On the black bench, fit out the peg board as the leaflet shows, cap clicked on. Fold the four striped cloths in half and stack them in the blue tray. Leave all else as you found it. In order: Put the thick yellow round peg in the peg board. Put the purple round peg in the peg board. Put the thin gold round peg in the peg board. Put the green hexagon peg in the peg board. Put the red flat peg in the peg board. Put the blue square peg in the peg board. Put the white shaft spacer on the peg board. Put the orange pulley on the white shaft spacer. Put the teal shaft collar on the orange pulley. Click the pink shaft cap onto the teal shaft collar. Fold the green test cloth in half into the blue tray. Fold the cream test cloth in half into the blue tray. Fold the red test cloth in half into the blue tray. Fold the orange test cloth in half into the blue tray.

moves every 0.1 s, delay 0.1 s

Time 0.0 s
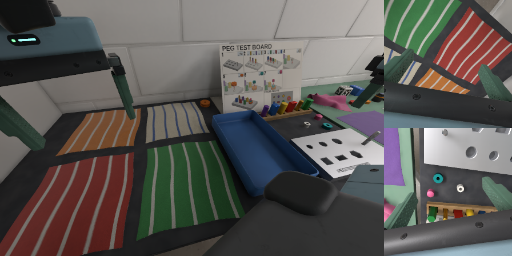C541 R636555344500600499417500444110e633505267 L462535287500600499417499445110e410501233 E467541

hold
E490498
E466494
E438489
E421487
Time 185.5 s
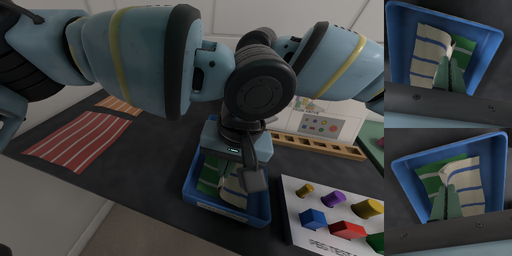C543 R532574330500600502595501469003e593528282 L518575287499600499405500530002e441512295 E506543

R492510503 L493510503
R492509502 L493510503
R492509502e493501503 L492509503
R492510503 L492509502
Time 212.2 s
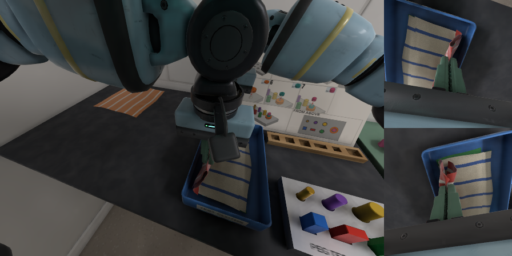C543 R524563332499600501596501472003e584525284 L510563288501600498404501527002e432506292 E506543

R510505497 L510505497
R509505497 L510505497
R509506497 L509506497
R509507497 L509507497
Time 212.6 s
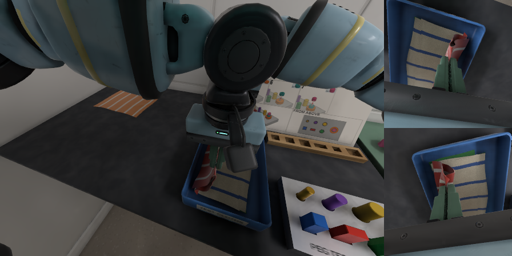C543 R528565331499600501596501472003e589526283 L514566287501600498404501528002e436506293 E506543

R509507497 L508507498
R508508497 L508508498
R506507497 L507507498
R505505498 L505506498
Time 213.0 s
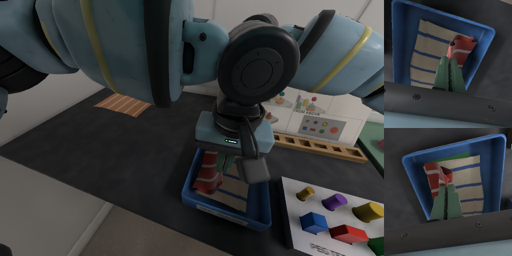C543 R532569329499600501596501472003e593528282 L518569286501600498404501528002e440508293 E506543

R503503499 L503503499
hold
hold
hold
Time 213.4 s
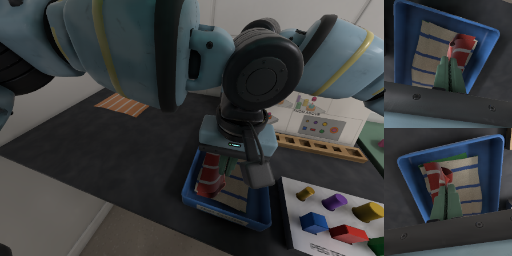C543 R532569329499600501596501472003e594529282 L518570286501600498404501528002e441508294 E506543

hold
R502502500 L502503499
R504506499 L504506499
R507509498 L507509498
R508510497 L508510498
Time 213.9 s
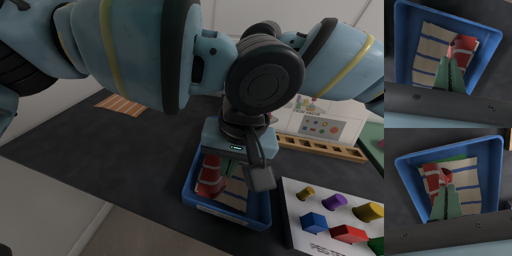C543 R534571329499600501596501472003e595530281 L520572285501600498404501527002e443509294 E506543

R508511497e508502497 L508511497501500500500
R508511497 L508511497
R508510497 L508511497
R509511498 L508511498
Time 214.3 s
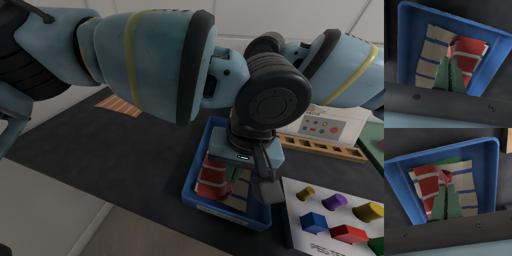C543 R537576327499600501596501472003e599532280 L524577284501600499404501528002e447511294 E506543

R509511498 L508511498e511502499
R508511497 L508510498
R508511497 L508510497
R508511498 L508511497
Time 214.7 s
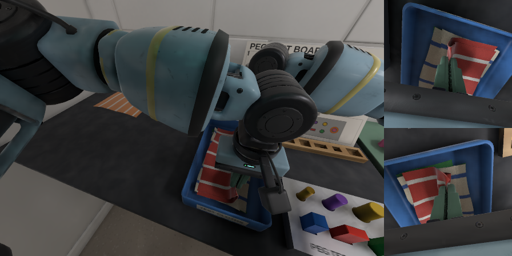C543 R541581326499600501596501472003e603534278 L527581283501600499404501527002e451513294 E506543

R508511498 L508511497
R508511497 L508511498
R507509497 L507509498
R506507498 L506507498
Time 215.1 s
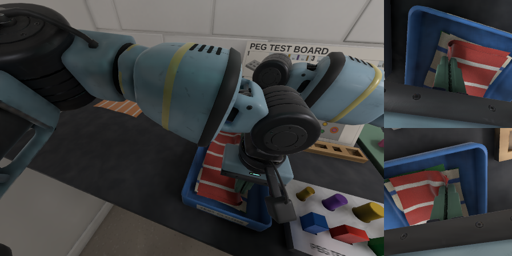C543 R544585325499600501596501473003e606537276 L530586282501600499404501528002e454515294 E506543

hold
R501502500500500499500
hold
R499500500
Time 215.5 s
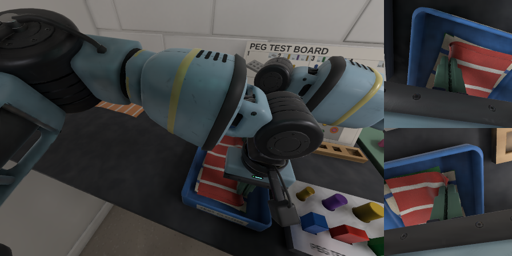C543 R545586325500600501596500472003e606537276 L531586281501600499404501527002e455516294 E506543

hold
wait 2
R502500499 L501501500
R504500499500501501500 L502502500500501500500
R504501498 L503502499
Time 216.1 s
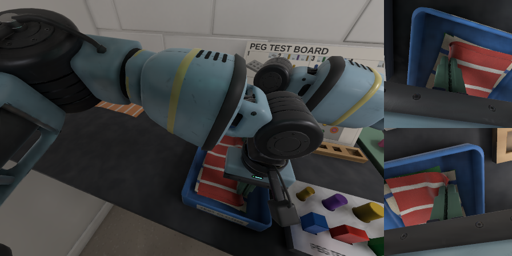C543 R546586325500600501596500472003e607538276 L531587281501600499404501528002e456516294 E506543

R504501498500501500500 L503502499500501500500
L502501499
hold
hold
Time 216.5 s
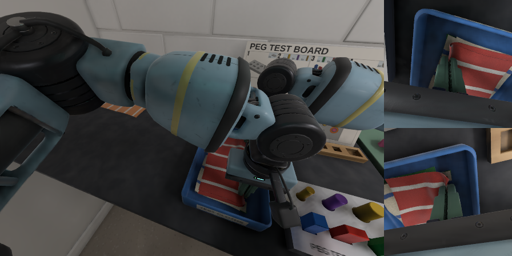C543 R547586324499600501596501471003e608538275 L532587281501600499404501529002e457516294 E506543

R500501500500500500524 L500500500500500500524
hold
hold
hold
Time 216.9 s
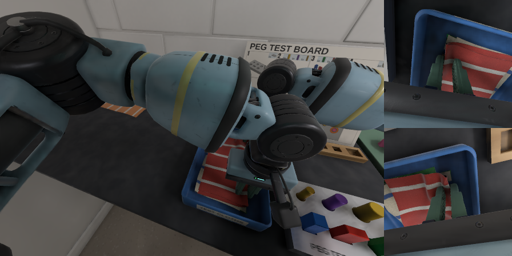C543 R547587324499600501596501471025e608538275 L532587281501600499404501529026e457516294 E506543

hold
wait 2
R500496500 L500496500
R500492500 L500492500
R500485500 L500485500
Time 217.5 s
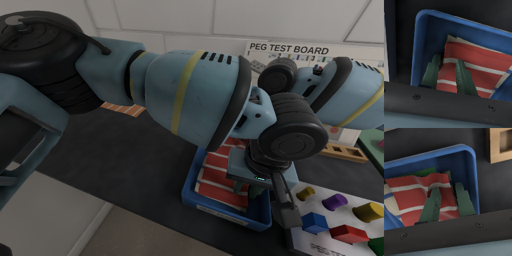C543 R547585324499600501596501471027e608537275 L532586281501600499404501529026e456516294 E506543

R500480500e498487500 L500479500
R500475500 L500475500
R500474500 L500474500e499485494
R500475500 L500474500
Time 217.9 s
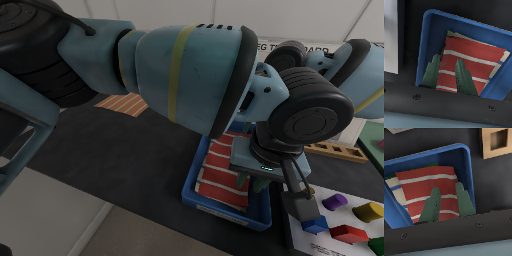C543 R547575324499600501596501471027e607532275 L532576281501600499404501529026e455511292 E506543

R500477500 L500477500
R500483500 L500483500
R500490500 L500490500
R500495500 L500495500
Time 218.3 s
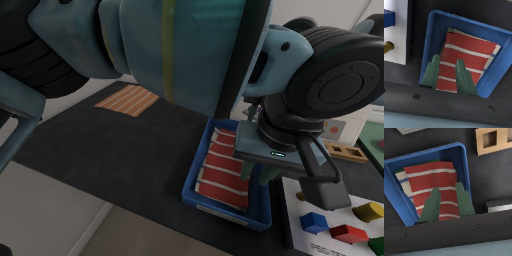C543 R547568324499600501596501471027e606529275 L532568281501600499404501529026e455508291 E506543

hold
hold
hold
E500508
E500532
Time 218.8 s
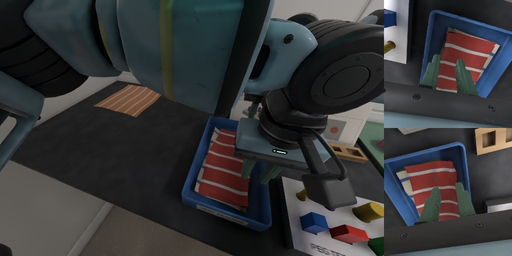C544 R547567324499600501596501471027e606528275 L532567281501600499404501529026e455507291 E506543

E500562
E500585
E500589
E500570
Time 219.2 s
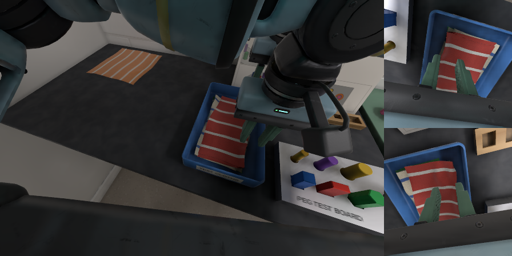C561 R547561328499600501596501471027e606522279 L532562285501600499404501529026e455501295 E506561

hold
hold
hold
hold
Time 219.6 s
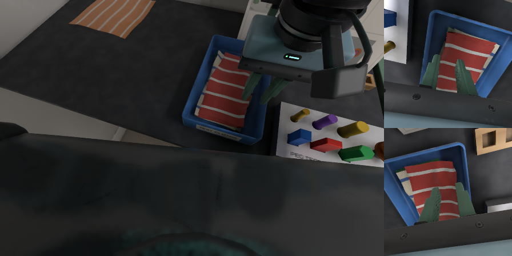C569 R547559331499600501596501471027e606520281 L532559288501600499404501529026e455499298 E506569

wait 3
E500491
E500468
E500437
E500414
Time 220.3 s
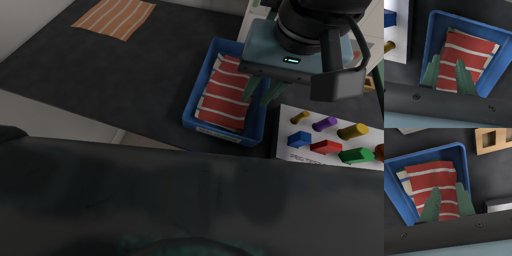C565 R547560330499600501596501471027e606521280 L532560286501600499404501529026e455500296 E506565

E500411
E500431
hold
hold
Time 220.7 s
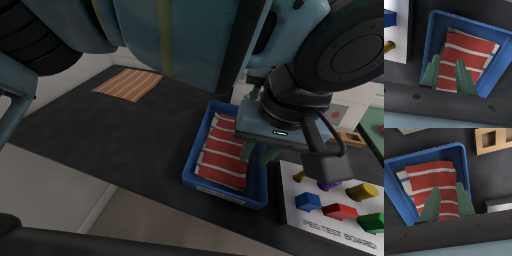C545 R547567325499600501596501471027e606528275 L532567282501600499404501529026e455507291 E506545

hold
hold
hold
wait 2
B501502501
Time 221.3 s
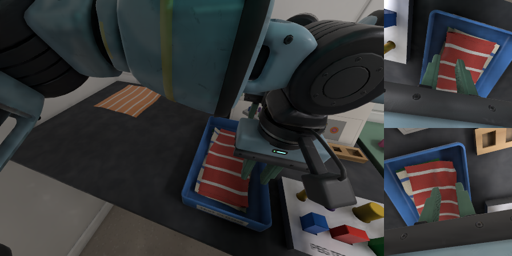C543 R547567324499600501596501471027e606528275 L532568281501600499404501529026e455507291 E506543

B506506502
B512512504
B518518506
B523524509
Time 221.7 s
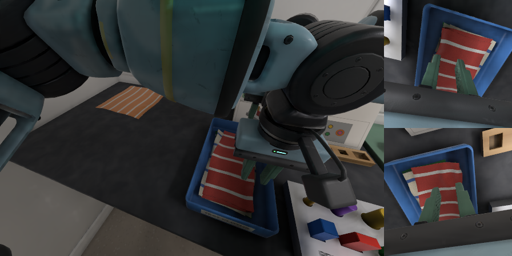C543 R547567324499600501596501471027e606529275 L532568281501600499404501529026e454507291 E506543

B528528510
B531532512
B534535512
B535536513
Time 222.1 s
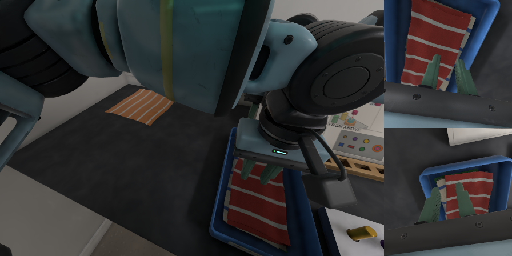C543 R547567324499600501596501471027e606528275 L532568281501600499404501529026e455507291 E506543

B534535513
B533534513
B531532511
B528529510
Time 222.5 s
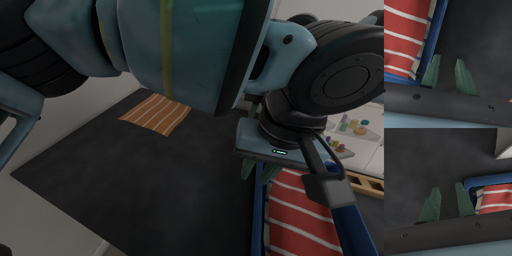C543 R547567324500600501596501471027e606528275 L532568281501600499404501529026e455507291 E506543

B524525509
B519519507
B513513505
B507507503
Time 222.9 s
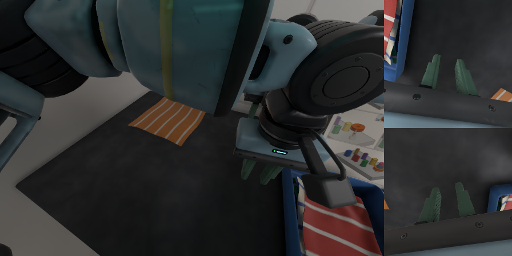C543 R547567324500600501596501471027e606528274 L532568281501600499404501529026e455507291 E506543

hold
hold
hold
hold
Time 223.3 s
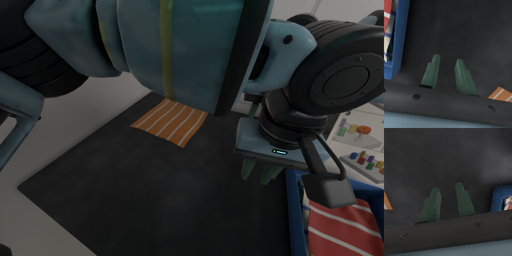C543 R547567324499600501596501471027e606528275 L532568281501600499404501529026e455507291 E506543

hold
R500500501500501500520 L498500501500501500520
R500500502500503500500 L496500503500503500500
R500500504500506500500 L492500506500506500500
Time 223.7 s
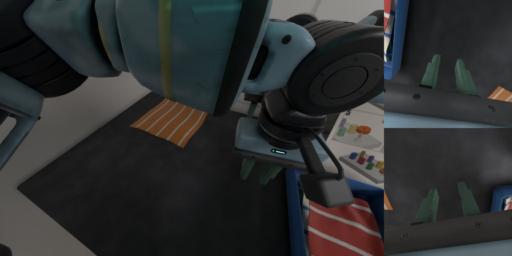C543 R547567325499600501595501469047e606528275 L531568282501600499405501531041e454508291 E506543

R500501506499508500500 L488500509500508500500
R499501509499511500500 L484500512501511501500
R499501510499514500500 L480500515501514501500
R499500510499516499500 L477500519501516500500
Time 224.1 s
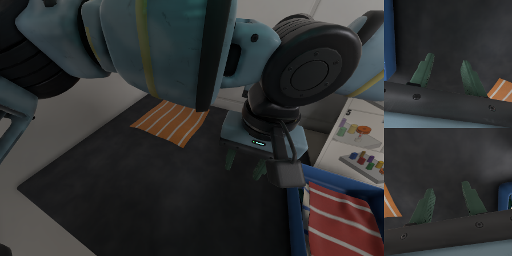C543 R547568328500600500589500454047e603529277 L525568287500600500411500546046e447510293 E506543

R498500510500516499500 L475500522500517500500
R497500510500516500500 L475500525500517501500e476505504
R497501510500517500500 L476501526500516501500
R497501509500517500500 L476501527500516500500
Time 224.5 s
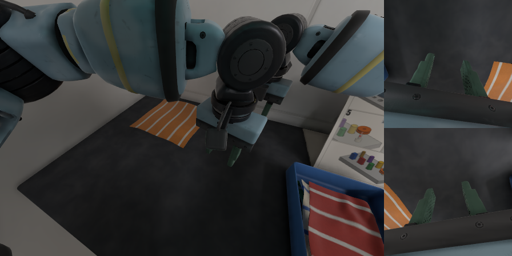C543 R546568332500600500575500434047e600528279 L514568297500600500425500567046e437513296 E506543

R495501508500517500500 L476501527500517500500
R494500507500517500500e492496503 L476500528501517500500
R494500506500517500500e492496503 L478500528501517500500
R494500506500517500500e492497503 L478500529500517500500
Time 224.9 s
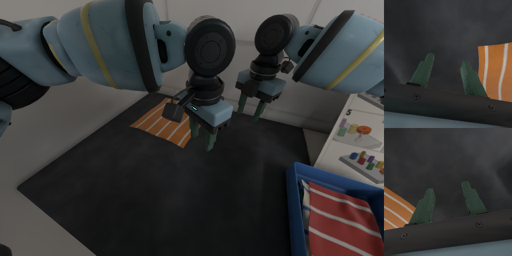C543 R544568335500600500555500417047e596527280 L504568309500600500445500583046e427517297 E506543

R493500506500516500500 L479500530500517500500
R492500506500516500500 L480500531500517501500
R491501505500517500500 L481500530501517501500e492504500
R491501504500517500500 L481500530501516500500e492504500
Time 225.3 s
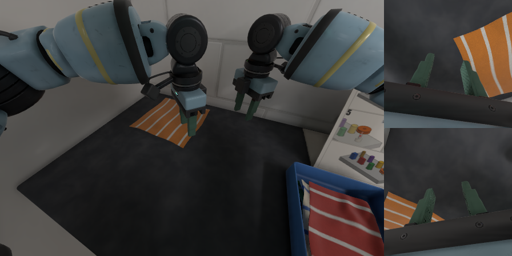C543 R540568338500600500533500406047e592527282 L496568322500600500467500594046e423520297 E506543

R489500504500516500500 L482501531500516500500e494505500
R488500504500517500500 L483501532500517500500
R488500504500517500500 L484500531501517500500
R487500504500517500500 L485500531501517500500
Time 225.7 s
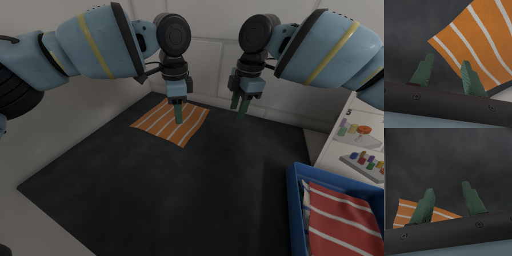C543 R535568339500600500508500400047e588526283 L488568335500600500491500600046e421523297 E506543

R486500504500516500500 L486500531501517500500
R484501505500516500500 L486501531500517500500
R482502505500516500500 L485502531501517500500
R476505507500515500500e477498505 L480505531501515500500e505503501
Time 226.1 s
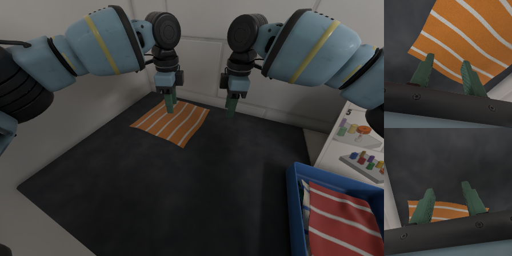C543 R528568341500600500484500401047e581526285 L482568349501600500517500599046e424525298 E506543

R470508509500514500500 L474507531501513501500e503504501
R465509511500512500500 L470509531501512501500e504504502
R463511513500511500500 L469511531500512500500
R464513513500511500500 L470513529500512500500
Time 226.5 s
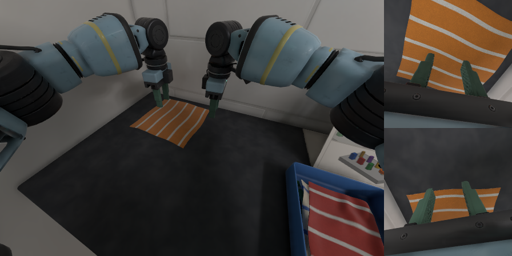C543 R514572346500600500465500406047e565527288 L470572362500600499535501594046e426527299 E506543

R467515511500511500500 L472515526501511500500
R475519508500508500500 L479518519501507500500
R484520505 L487519512501504500500
R492516503501501500500 L494517506
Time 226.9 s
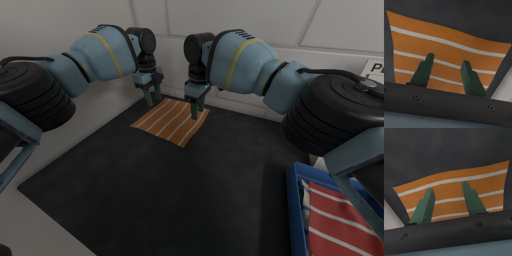C543 R503580349500600499455499411047e549532288 L461580371500600500545500589046e429532300 E506543

R496510502 L497510503
R498505501 L499505501
hold
R500500500
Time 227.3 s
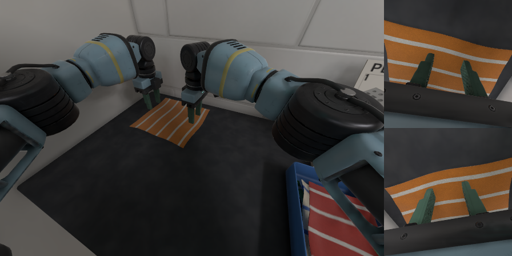C543 R502583350500600500454500411047e548534288 L460583372500600500546500589046e429534301 E506543

hold
hold
hold
R499503501 L500503500
R498507501 L500508501
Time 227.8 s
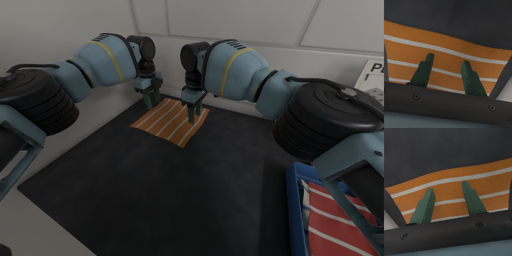C543 R502583350500600500454500411047e548534288 L460583372500600500546500589046e429534301 E506543

R498511502 L499513502499500501500
R498513503500500499500 L499514502
R498512502 L500512501500500501500
R498509500 L500509501
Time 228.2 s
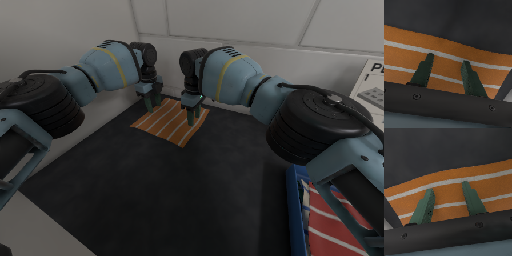C543 R501588351501600500455500411047e545537287 L459588372499600499546501589046e430537301 E506543

R500506500 L500507500
R500506500 L500506500
R500505500 L500505500
R500505500 L500505500
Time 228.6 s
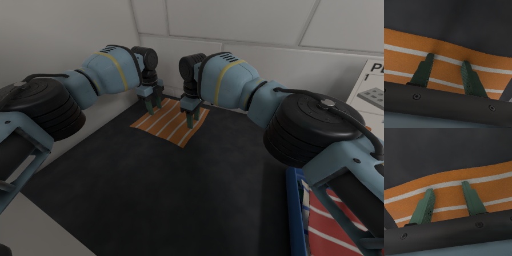C543 R501591351501600500455500411047e545538288 L459591372499600500546501589046e430538301 E506543

hold
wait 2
R500502500500500500494 L500501500500500500494
hold
L500501501500500500494
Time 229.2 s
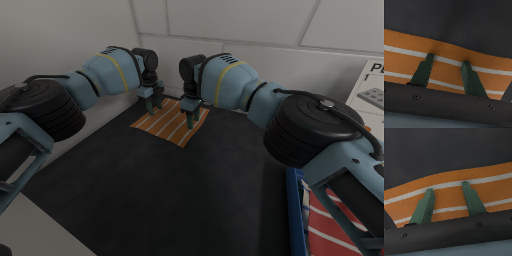C543 R501591351501600500455501411042e546538288 L459592372499600500546500589041e430539301 E506543

R500502501500500500494 L500501501499500500494
hold
R500502500500500500494 L500501500500500500494
hold
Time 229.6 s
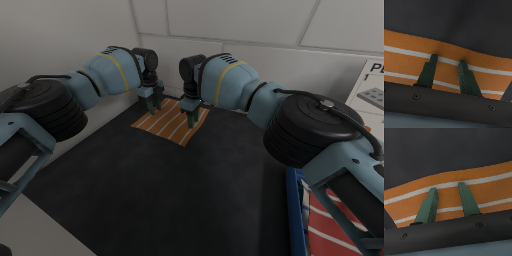C543 R501591351501600501455501411030e546538288 L459592372499600499546501589030e430539301 E506543

R500502500500500500494 L499501500500500500494
hold
R500502500500500500494 L500501500500500500494
hold
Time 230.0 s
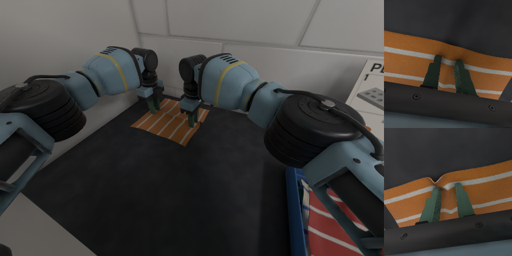C543 R501591351501600501454501411019e546538288 L459592372499600500546501589018e430539301 E506543

R500502500500500500494 L500501500500500500494
hold
R500502501499500500495 L500501501500500500496
hold
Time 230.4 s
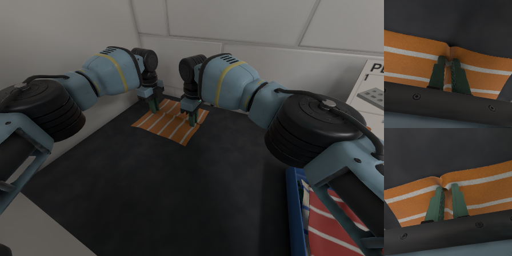C543 R501591351501600501454501411008e545538288 L459592372499600500546501589007e430539301 E506543

R500502500500500500497 L500501500500500500497
hold
R500502500500500500497
hold
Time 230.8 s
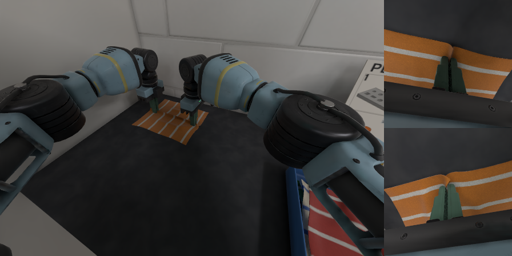C543 R501591351501600501454501411003e546538288 L459592372499600500546500589002e429539301 E506543

L499501501499500500497
R500502500500500500504
L500501500500500501500
L500501500500500501504
